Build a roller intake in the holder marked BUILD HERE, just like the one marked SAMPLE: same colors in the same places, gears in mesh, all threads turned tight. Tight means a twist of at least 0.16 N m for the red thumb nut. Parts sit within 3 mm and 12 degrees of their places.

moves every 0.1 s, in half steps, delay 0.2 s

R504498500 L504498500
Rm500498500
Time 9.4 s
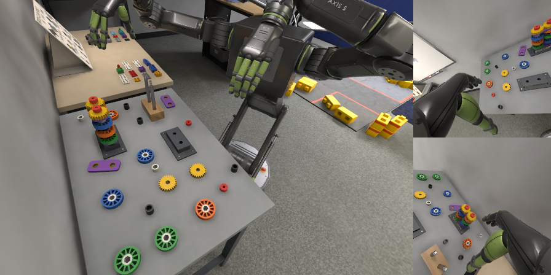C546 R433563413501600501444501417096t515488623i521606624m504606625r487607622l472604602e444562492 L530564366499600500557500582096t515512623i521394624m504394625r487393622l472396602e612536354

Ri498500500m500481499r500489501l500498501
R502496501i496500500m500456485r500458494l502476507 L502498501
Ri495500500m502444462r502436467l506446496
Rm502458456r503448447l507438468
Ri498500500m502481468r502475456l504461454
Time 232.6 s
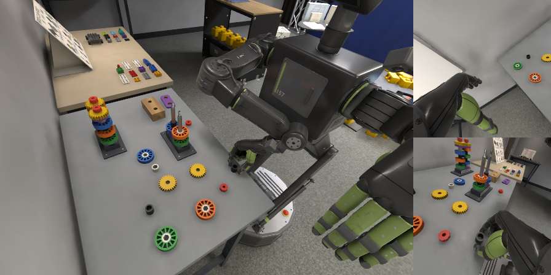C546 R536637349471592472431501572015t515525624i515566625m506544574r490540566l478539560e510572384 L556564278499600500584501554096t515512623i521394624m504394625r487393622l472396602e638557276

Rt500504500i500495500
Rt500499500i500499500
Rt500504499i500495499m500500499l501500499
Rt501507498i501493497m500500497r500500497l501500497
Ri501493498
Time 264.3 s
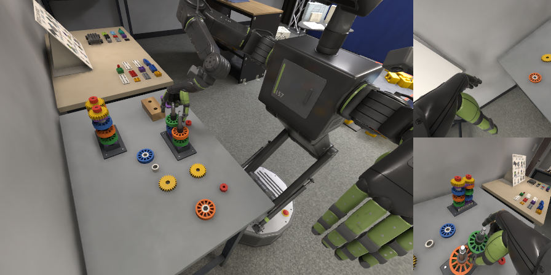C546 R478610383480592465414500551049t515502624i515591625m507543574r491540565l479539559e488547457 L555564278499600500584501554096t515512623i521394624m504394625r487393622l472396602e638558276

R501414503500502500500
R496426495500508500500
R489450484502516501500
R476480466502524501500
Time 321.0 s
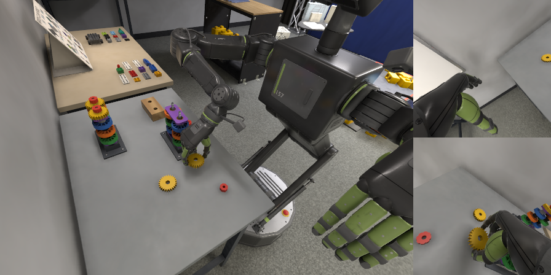C546 R500625348504600494414501449034t515512624i515579625m506544568r491540560l480539554e484566432 L556564278499600500584501554096t515512623i521394624m504394625r487393622l472396602e638558276

R468404532500492500500
R464408536500490500500
R459416543501490498500
R454434549500492500500
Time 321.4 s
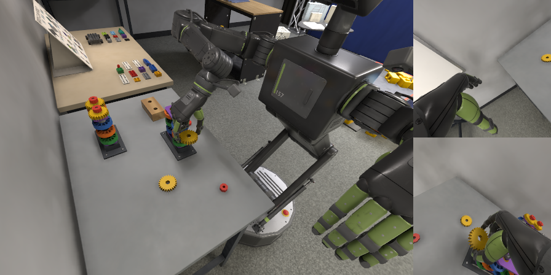C546 R493604354504600494417500444034t515512624i515579625m506544568r491540560l480539554e485555444 L556564278499600500584501554096t515512623i521394624m504394625r487393622l472396602e638558276

R451456550500492500500
R457482544500494500500
R465502537500496500500
R477508526
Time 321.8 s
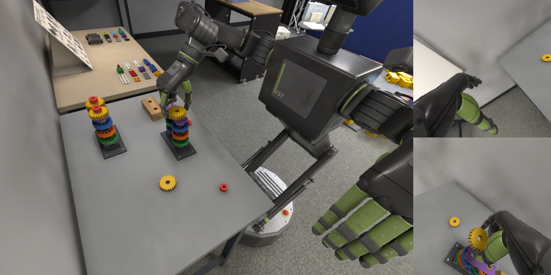C546 R483590364505600495422501438034t515512624i515579625m506544568r491540560l480539554e487553458 L556564278499600500584501554096t515512623i521394624m504394625r487393622l472396602e638558276

R489506514500498500500
hold
R501500503
hold
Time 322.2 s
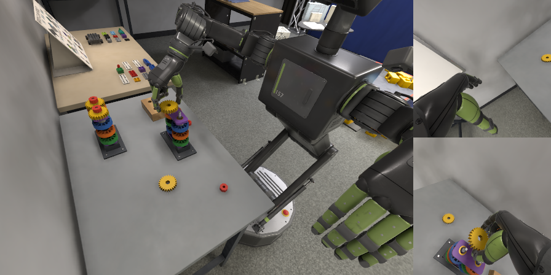C546 R477591369505600495423501436034t515512624i515579625m506544568r491540560l480539554e487555464 L555564278499600500584501554096t515512623i521394624m504394625r487393622l472396602e638558276

hold
R522500506
R541504509
R541512509
R529522506
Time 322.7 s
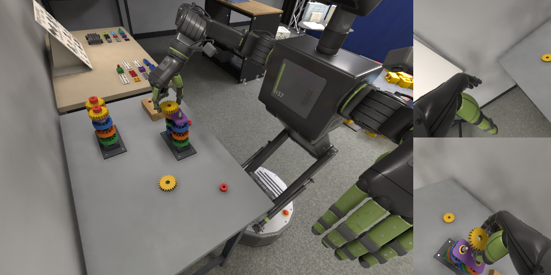C546 R479591369506600495423501436034t515512624i515579625m506544568r491540560l480539554e487555464 L555564278499600500584501554096t515512623i521394624m504394625r487393622l472396602e638558276

R516528505
R505528503e500504500
R501526503
R501524503
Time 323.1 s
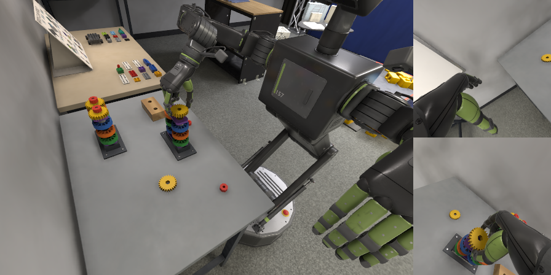C546 R485596371505600495423501436034t515512624i515579625m506544568r491540560l480539554e487557465 L556564278499600500584501554096t515512623i521394624m504394625r487393622l472396602e638558276

R502514504
hold
R502498501
hold
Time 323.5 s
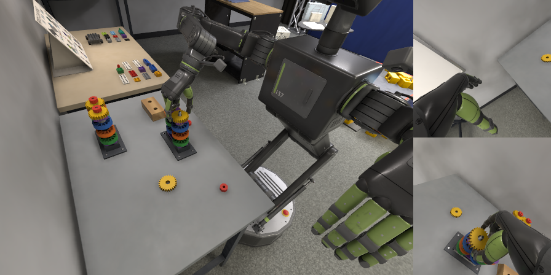C546 R485601371505600495423501436034t515512624i515579625m506544568r491540560l480539554e487558466 L555564278499600500584501554096t515512623i521394624m504394625r487393622l472396602e638558276

hold
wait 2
Rt500507499i500494499l500499500
R501498503t500502500i500498500l500499500
Rt500499500i500501500l500501500
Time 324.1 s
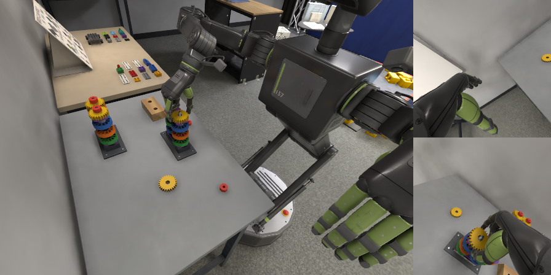C546 R485601371505600495423501436035t515512624i515579625m506544568r491540560l480538554e487558465 L555564278499600500584501554096t515512623i521394624m504394625r487393622l472396602e638558276

Rt500497500i500503500l500501500
Rt500495500i500505500
Rt500490500i500512500m500500503r500500502l500500502
Rt500493500i500509500m500500505r500501503
Rt500497500m500500505r500500504
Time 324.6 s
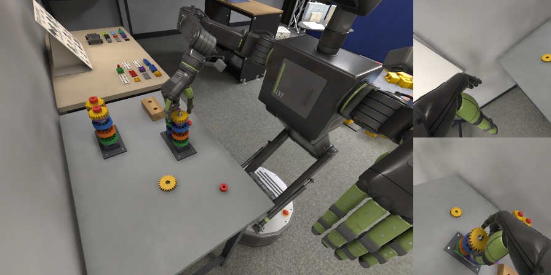C546 R485601371505600495423501436041t515508624i515583625m506544568r490540560l479539554e487558465 L555564278499600500584501554096t515512623i521394624m504394625r487393622l472396602e638558276

R501494503l500500502
R501476503m500500502
R502456501r499500502l500500502
R501448494500502500500l500500502
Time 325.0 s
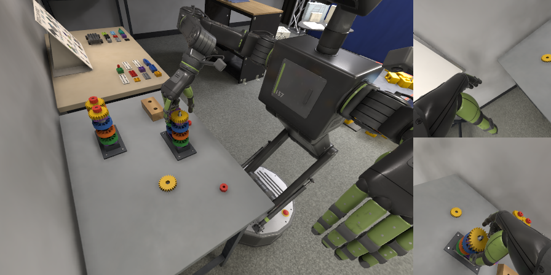C546 R485600371506600495423501436049t515503624i515591625m506544573r491540564l479539557e487558465 L555564278499600500584501554096t515512623i521394624m504394625r487393622l472396602e638558276

R498452485500504500500r500500501
R494472464500506500500
R490496444500508500500
R485522425500510500500
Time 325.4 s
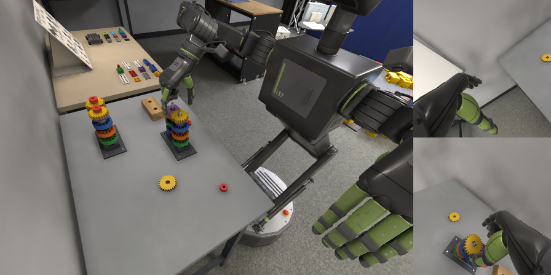C546 R485590368505600495422501438049t515503624i515591625m506544574r490540566l478539559e487554463 L556564278499600500584501554096t515512623i521394624m504394625r487393622l472396602e638558276

R484538415499510502500
R484550415499510502500
R485560421499512502500
R487572433499512502500
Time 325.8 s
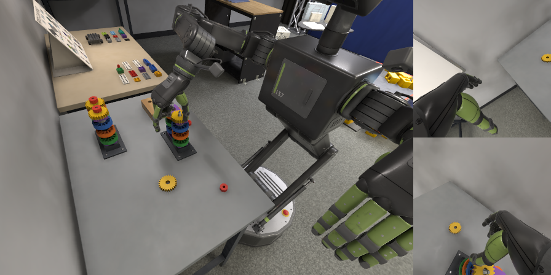C546 R482596351505600495418501443049t515503624i515591625m506544574r490540566l478539559e485553446 L555564278499600500584501554096t515512623i521394624m504394625r487393622l472396602e638558276

R489582446499512502500
R492586463497512501500e502536454
R496586476497510501500
R497572489499508502500
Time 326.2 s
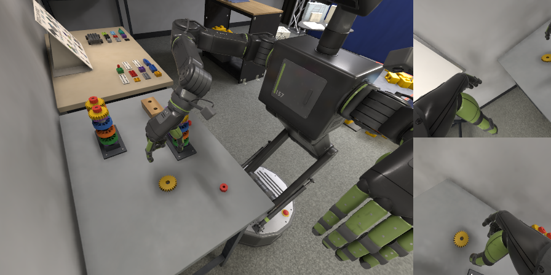C546 R479613336504600495413501451049t515503624i515591625m506544574r490540566l478539559e485560430 L556564278499600500584501554096t515512623i521394624m504394625r487393622l472396602e638558276

R499554497
R502532501
R502518501
hold
